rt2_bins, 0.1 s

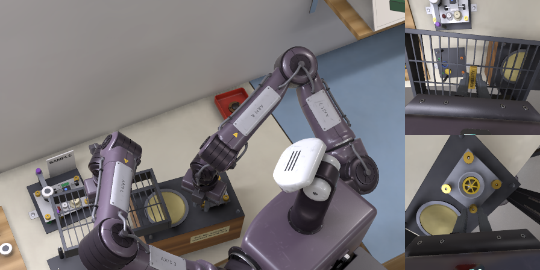R 350 7 178, 0 0 -100, -93 -36 0, 21. L 485 216 246, 0 0 -100, -41 -91 0, 14. Base. Camera -234 713 1802, 38 -44 -82, -69 -72 7

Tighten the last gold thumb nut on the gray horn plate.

0 128 124 128 128 128 128 206 128 128 128 128 128 128 255 128 128 128
